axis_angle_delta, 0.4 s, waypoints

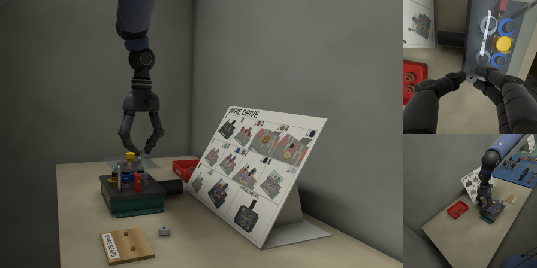R 619 -59 135, 0 0 -100, -100 -2 0, 14, tips 0 -19 176, 15 19 178, -15 18 177. Camera 341 -1029 323, 44 89 -14, 90 -44 3

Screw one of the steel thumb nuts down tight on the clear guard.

position: -0.1 -0.2 0.0; rotation: 0.00 0.00 -1.00 44.0; gripper: 0.0; thumb: 0.0 1.0 -0.4; index: 0.0 -0.5 -0.2; middle: 0.0 -0.8 -0.3
